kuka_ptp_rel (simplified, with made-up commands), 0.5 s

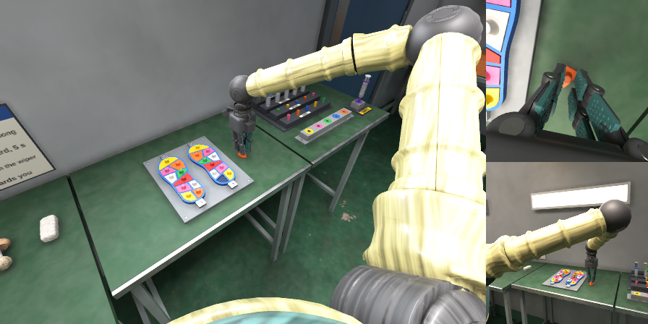R joints 127 56 35 105 -74 -65 29, 706 -422 905, -1 0 -100, 10 -99 0, 16. Torso joints 628. Base. Camera 119 -45 1481, 61 -39 -69, -54 -84 0

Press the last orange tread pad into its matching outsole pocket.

PTP_REL {A1 -2.09, A2 -0.03, A3 0.34, A4 -0.40, A5 -0.86, A6 1.40, A7 0.19}
GRIP(0.2)
